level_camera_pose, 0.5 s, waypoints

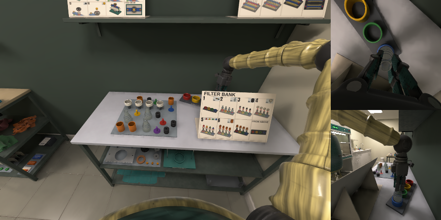R 417 508 796, 0 100 0, 97 0 22, 24. Base. Head -13 40. Camera 644, 0 65 76, 100 0 0
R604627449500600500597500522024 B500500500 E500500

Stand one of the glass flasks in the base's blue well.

R604630449500600500597500522017
